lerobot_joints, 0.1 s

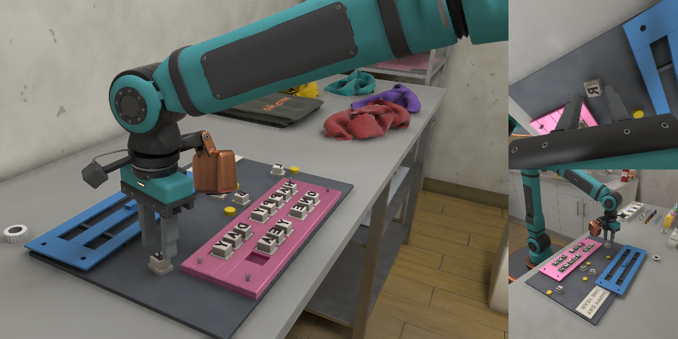R joints -18 -1 114 0 67 109, 599 170 56, 0 0 -100, 100 -2 0, 39. Camera 117 527 437, 59 -70 -40, -75 -66 4
{"j1.pos": -17.5, "j2.pos": -0.6, "j3.pos": 113.7, "j4.pos": 0.1, "j5.pos": 66.6, "j6.pos": 108.7, "grip.pos": 35}

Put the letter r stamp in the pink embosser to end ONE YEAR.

{"j1.pos": -17.5, "j2.pos": -0.4, "j3.pos": 114.1, "j4.pos": 0.2, "j5.pos": 66.1, "j6.pos": 108.9, "grip.pos": 35}
